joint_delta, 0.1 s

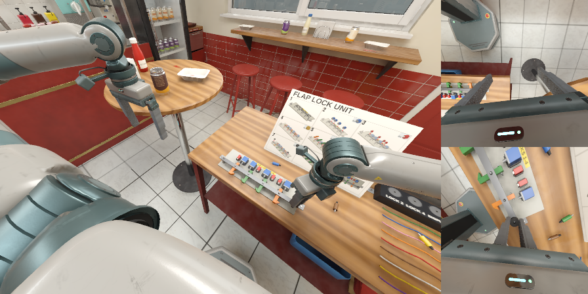R joints 84 33 -93 131 -98 89 51, 435 -104 52, 0 0 -100, 73 -69 0, 24. L joints 13 101 4 134 110 -94 44, 349 449 230, 0 0 -100, 0 100 0, 128. Torso joints 709. Base. Camera 124 40 573, 59 32 -74, 48 -88 0

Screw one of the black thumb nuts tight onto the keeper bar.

R484499517499496516883476 B500500500
